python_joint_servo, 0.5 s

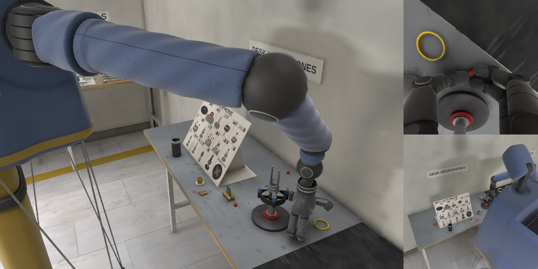R joints 83 64 -120 88 -53 -3 -88, 666 -611 2, 0 -1 -100, -92 -39 1, 2, tips 0 -14 158, 15 13 160, -15 8 159. Torso joints 871. Base. Camera -54 -1106 797, 49 74 -45, 82 -57 -3
arm.servo_j([1.442, 1.109, -2.098, 1.534, -0.933, -0.046, -1.537])
arm.gripper.move(0.002)
arm.move_thumb(0.000, -0.014, 0.158)
arm.move_index(0.015, 0.013, 0.160)
arm.move_middle(-0.015, 0.008, 0.159)
torso.move(0.871)
base.move(0.000, 0.000, 0.000)

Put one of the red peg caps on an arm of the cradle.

arm.servo_j([1.487, 1.139, -2.080, 1.577, -0.990, -0.049, -1.531])
arm.gripper.move(0.000)
arm.move_thumb(0.000, -0.011, 0.156)
arm.move_index(0.015, 0.008, 0.158)
